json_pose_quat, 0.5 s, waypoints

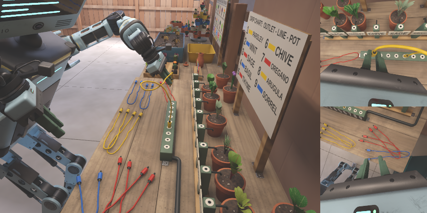R 403 -344 1066, 39 25 -89, 55 -83 1, 27. L 642 147 999, 58 12 -80, -14 -96 -24, 14. Base. Camera 691 -724 1370, -9 86 -50, 99 11 2
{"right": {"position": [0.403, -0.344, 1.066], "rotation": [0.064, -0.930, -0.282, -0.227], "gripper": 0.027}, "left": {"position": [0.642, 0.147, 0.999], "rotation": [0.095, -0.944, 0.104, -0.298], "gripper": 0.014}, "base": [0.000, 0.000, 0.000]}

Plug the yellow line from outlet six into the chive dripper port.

{"left": {"position": [0.716, 0.149, 0.997], "rotation": [-0.001, -0.932, 0.005, -0.364], "gripper": 0.000}}
